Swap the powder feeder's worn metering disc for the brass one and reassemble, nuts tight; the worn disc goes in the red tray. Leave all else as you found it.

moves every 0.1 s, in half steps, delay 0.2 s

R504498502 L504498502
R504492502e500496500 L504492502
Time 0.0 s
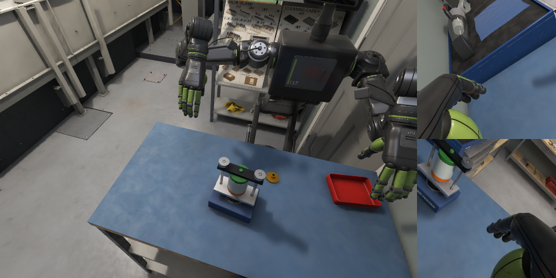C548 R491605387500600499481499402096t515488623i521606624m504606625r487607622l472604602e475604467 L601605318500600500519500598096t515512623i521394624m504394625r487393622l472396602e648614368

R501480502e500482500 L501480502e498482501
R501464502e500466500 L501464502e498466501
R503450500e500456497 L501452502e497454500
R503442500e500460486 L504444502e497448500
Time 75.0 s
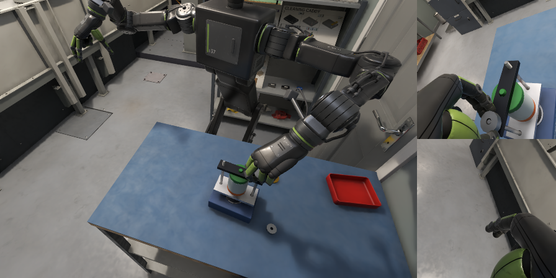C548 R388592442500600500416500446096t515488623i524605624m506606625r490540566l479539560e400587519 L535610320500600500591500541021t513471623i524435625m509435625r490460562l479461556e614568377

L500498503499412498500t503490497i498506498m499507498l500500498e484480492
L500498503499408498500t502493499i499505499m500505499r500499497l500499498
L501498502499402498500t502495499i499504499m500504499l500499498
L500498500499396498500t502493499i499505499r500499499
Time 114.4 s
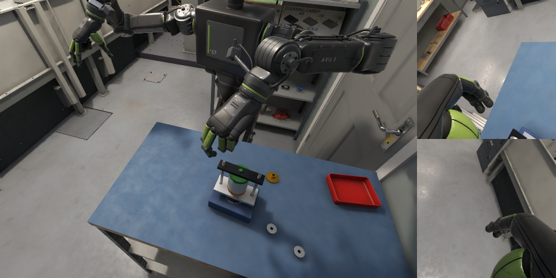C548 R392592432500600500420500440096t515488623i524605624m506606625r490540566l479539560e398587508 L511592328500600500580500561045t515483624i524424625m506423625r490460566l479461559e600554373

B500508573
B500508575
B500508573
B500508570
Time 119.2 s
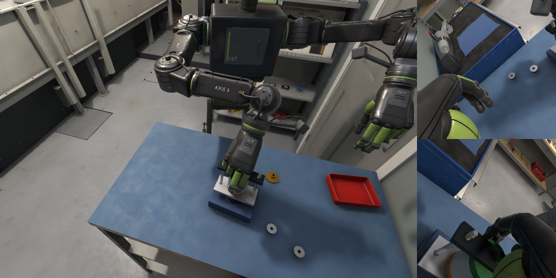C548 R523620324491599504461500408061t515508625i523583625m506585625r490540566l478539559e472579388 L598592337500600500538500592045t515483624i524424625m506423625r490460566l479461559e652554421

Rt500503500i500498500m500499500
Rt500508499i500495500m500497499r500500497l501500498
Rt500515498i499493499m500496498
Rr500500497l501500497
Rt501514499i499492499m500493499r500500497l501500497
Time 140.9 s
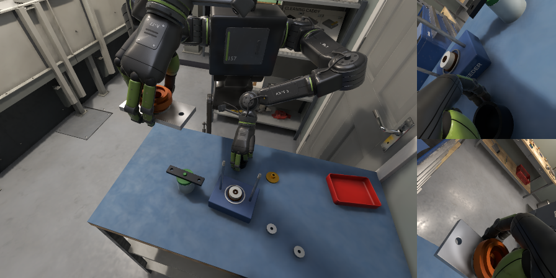C548 R476557321486599506462500408053t516512624i524580625m506580625r490543556l478542551e456546397 L532654364518598493538500592073t515497624i524410626m506409626r490458559l478460553e602573388

Lr500501505l501500504
Rt499515498 Lr500500502l500500502
L501494502
L501476502r500500501l500500501
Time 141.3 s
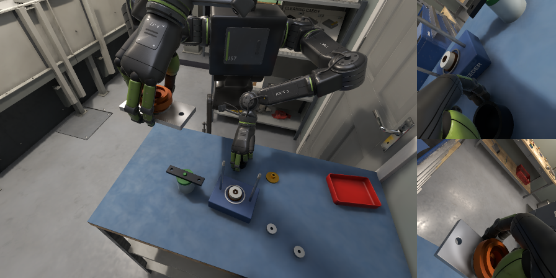C548 R476557321486599506462500408053t516512624i524580625m506580625r490543556l478542551e456546397 L532654364518598493538500592074t515498624i524409626m506409626r490460565l479461559e602573388

L502454499
L498444484
L495444462
L492448437e495468503
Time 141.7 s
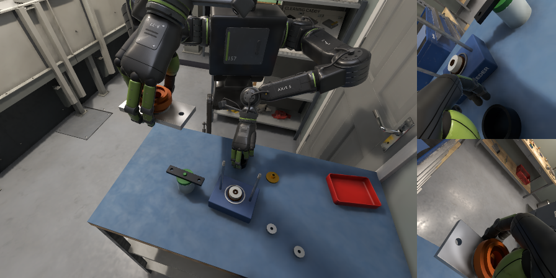C548 R476557322486599506462500408053t515512624i524580625m506580625r490543556l478542551e456546397 L531647363518598492538500592074t515498624i524409626m506409626r490460566l479461560e604569389

L491454421
L487458416
L484464416
L480476419e462506495
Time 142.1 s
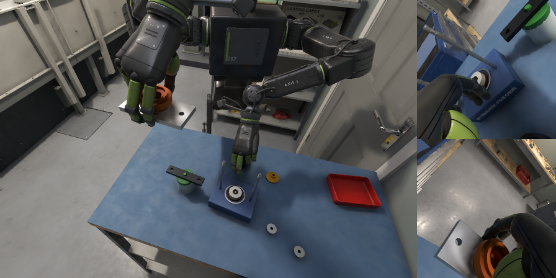C548 R476557321486599506462500408053t515512624i524580625m506580625r490543556l478542551e456546397 L529638349518598493538500592074t515498624i524409626m506409626r490460566l479461560e602564389

L476488421e452512495
L477500433
L483510448
L493508473
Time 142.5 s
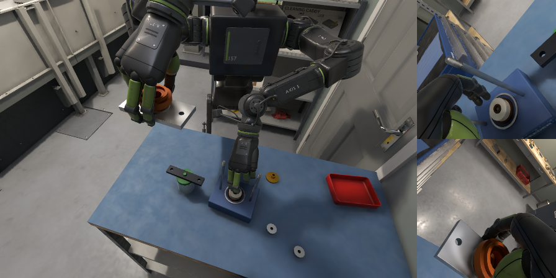C548 R476557321486599506462500408053t515512624i524580625m506580625r490543556l478542551e456546397 L525634330518598493538499592074t515498624i524409626m506409626r490460566l479461560e595565388

L500502493
hold
hold
L502516503t500495500i500504500m500505500
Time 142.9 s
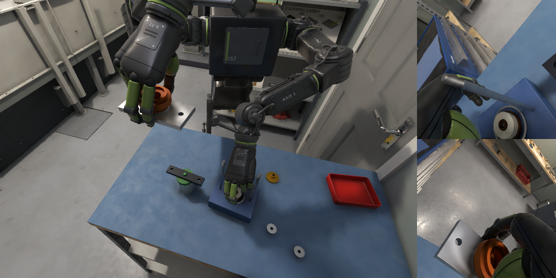C548 R476557321486599506462500408053t515512624i524580625m506580625r490543556l478542551e456546398 L523635325518598493538500592074t515498624i524409626m506409626r490460566l479461560e589569388

L501534502t500487500i500511500m500512500
L501538502i500511500m500512500
L502528503t500488500i500511500m500512500
L502514503t500490500i500512500m500512500
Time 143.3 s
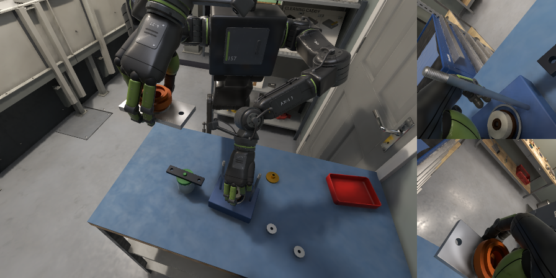C548 R476557322486599506462500408053t515512624i524580625m506580625r490543556l478542551e456546398 L522640325518598493538500592059t515490624i524416626m506417626r490460566l479461560e589571387

Lt500491500i500512500m500513500
Lt500491500i500511500m500506500
Lt500501500i500503499m500501499
Lt500497499i499504498m500503498r500500498l500500499
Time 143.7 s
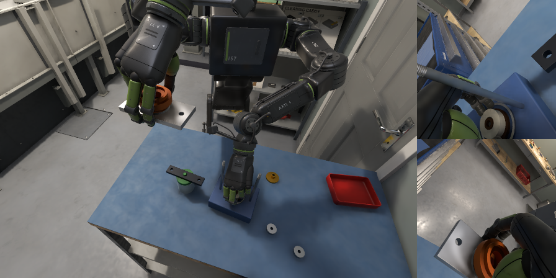C548 R476557321486599506462500408053t515512624i524580625m506580625r490543556l478542551e456546398 L522643324518598492538500592037t515480625i524426626m506430626r490460566l479461560e588574387

Lt501493498i499505498m500505498r500500497l501500497
Lt500494499m500504499
Lt500494499i500504500m500505499r500500497
Lt500496499i500503500r500500497l500500497
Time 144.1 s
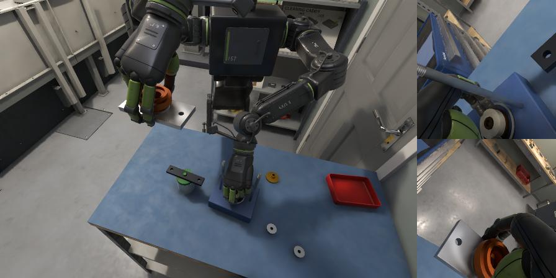C548 R476557322486599506462500408053t515512624i524580625m506580625r490543556l478542551e456546398 L522643325518598493538500592035t515479624i524429625m506430625r490460564l479461558e588574387

Lt500495499
Lr500500497
Li500501500r500499498l500499498
L502494503
L502474503
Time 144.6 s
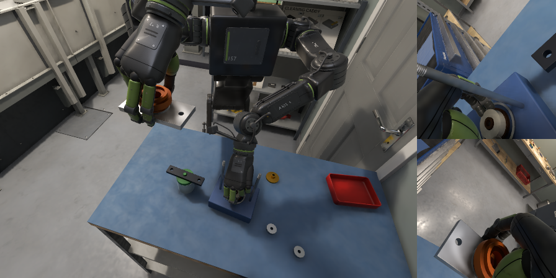C548 R476557321486599506462500408053t515512624i524580625m506580625r490543556l478542551e456546398 L522643325518598493538500592035t515480624i524430625m506431625r491460561l479461555e588574387

L505456507r499499499l500499500e507472503
L512460531
L520476557
L534488569
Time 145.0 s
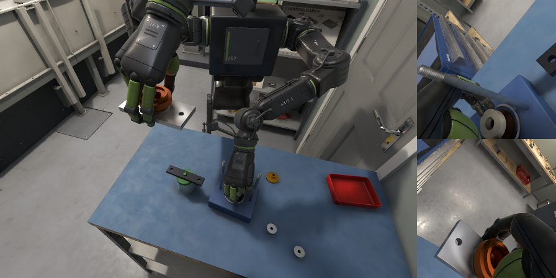C548 R476557321486599506462500408053t515512624i524580625m506580625r490543556l478542551e456546398 L523639325518598493538500592035t515480624i524430625m506431626r490459559l479460553e589570388

L548496571t500493499i499503499r500499499l500500499
L570498554t500492499e572482513
L590500530m500505498r500499498l500499498e580488517
L599502508r500499498e584494522
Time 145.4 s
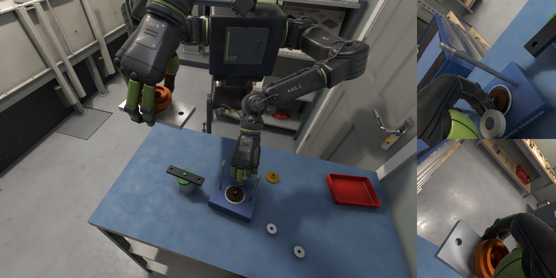C548 R476557322486599506462500408053t515512624i524580625m506580625r490543556l478542551e456546397 L529636338517598492538501592035t515480624i524430625m506431626r490458559l478459553e600565389

L600506496e579498525
L592514477t500493499m500504499
L583520458t500495499i500501500m500503499
L568528440r500501501l501501501
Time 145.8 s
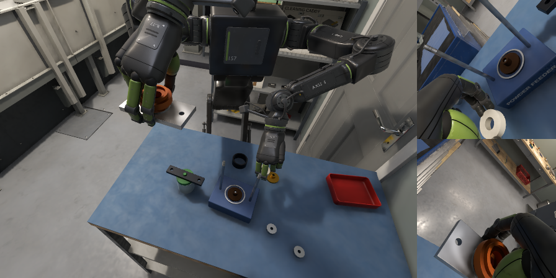C548 R476557321486599506462500408053t515512624i524580625m506580625r490543556l478542551e456546397 L549637341517598492538501592034t515480624i523430625m506431625r490457557l478458551e618563393

L551534427t500494499i500502500m500504499
L541534422500500500500t500493499e482528488
L533536425t500492499i500503500e474528487
L521542451i500503499m500505498r500499499l500499499
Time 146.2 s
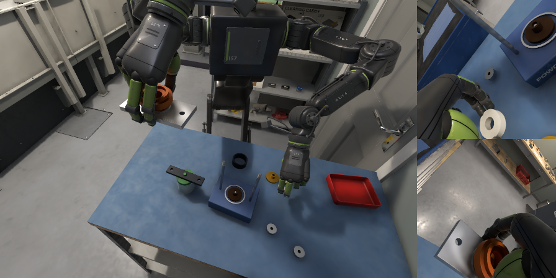C548 R476557322485599506462500408053t515512624i524580625m506580625r490543556l478542551e456546397 L564643328518598493538500592035t515480624i524430625m507431625r490458557l478459552e625568395

L509544479
L502526496
Lt499495499i500501500m499503499
Lr500500501l500501501
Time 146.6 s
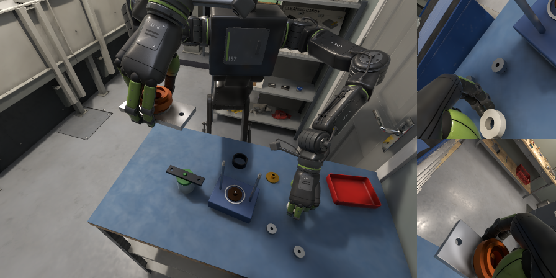C548 R476557321485599506462500408053t515512624i524580625m506580625r490543556l478542551e456546398 L570653316517598493538499592034t515480624i524430625m507431625r490457557l478458551e621575393

hold
L501498502
hold
L500500503
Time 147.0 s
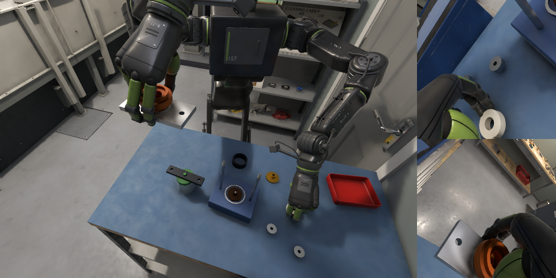C548 R476557322486599506462500408053t515512624i524580625m506580625r490543556l478542551e456546398 L570654316518598493538500592035t515480624i524430625m506431625r490457558l478459552e620575393

L500504503
L500508503
L501508504
L501508504
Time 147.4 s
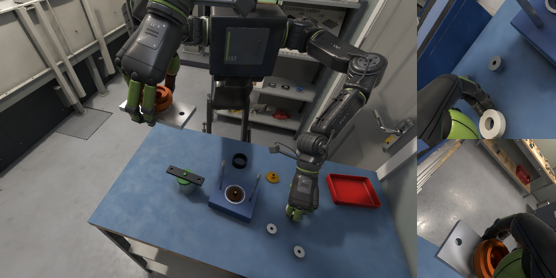C548 R476557321485599506462500408053t515512624i524580625m506580625r490543556l478542551e456546398 L570655316518598493538500592035t515480624i524430625m506431625r490457558l478459552e620576393

L501508502
L501496504t501494500i499502500r500501501l501500501
L501496504m500504499
L501498502t501493499r499500500l501500500
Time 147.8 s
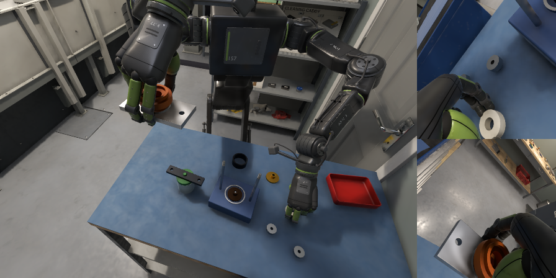C548 R476557322486599506462500408053t515512624i524580625m506580625r490543556l478542551e456546397 L569656316517598492538501592035t514480624i524431625m506431625r490457558l478459552e620577393

Li500503499r500500499
hold
hold
Lt500495500i500502500m500503500
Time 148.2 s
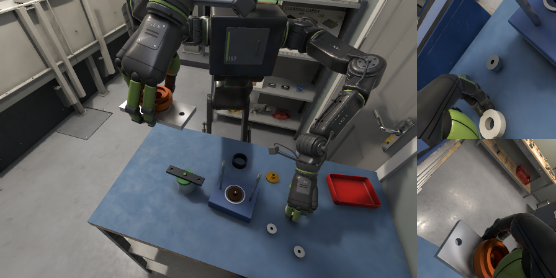C548 R476557321485599506462500408053t515512624i524580625m506580625r490543556l478542551e456546397 L570656316517598493538500592034t515480624i524430625m506431625r490458558l479459552e620577393

Lt500499500i500501500m500501500
Lt500501500i500499500m500499500
Lt500503500i500496500m500496500
Lt500505500i500493500m500493500r500500501
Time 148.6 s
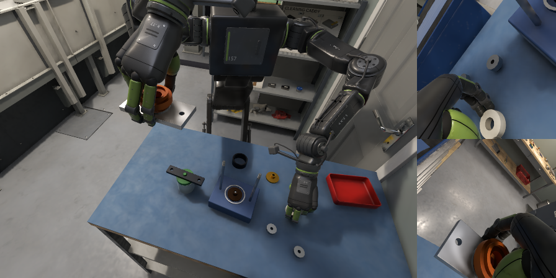C548 R476557322485599506462500408053t515512624i524580625m506580625r490543556l478542551e456546397 L570656316517598493538500592035t515481625i524430625m506431626r490458558l479459552e620577393

Lt500509500i500487500m500488500r500502503l500502502
Lt500506500i500487500m500491500r500503504l501502503
Lt500503500i500489500l500501505
Li500496500r500500502l500500504
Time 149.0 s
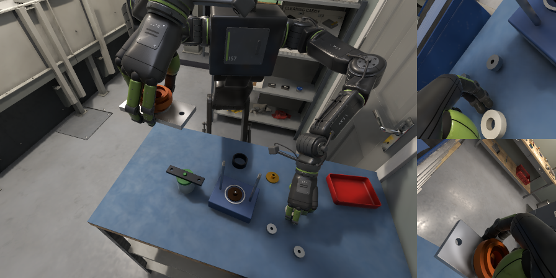C548 R476557322486599506462500408053t515512624i524580625m506580625r490543556l478542551e456546397 L570656316517598493538500592051t515487625i524421625m506421626r490459560l479460553e620577393

Li500502500r500500502
Li500504500r500500502l500500502
Lr500500502l500500502
L500494503r500500502
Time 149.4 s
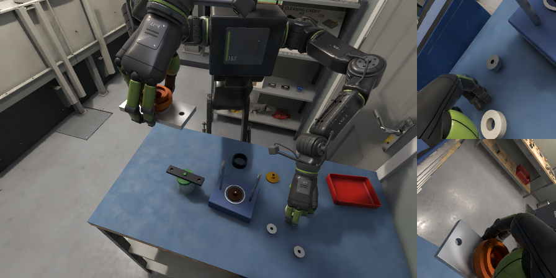C548 R476557321486599506462500408053t515512624i524580625m506580625r490543556l478542551e456546398 L570656316517598493538500592057t515489624i524415625m506418626r490461563l479461558e620577393

L501480502
L499462508r500499501
L490450531r500499501
L478446555
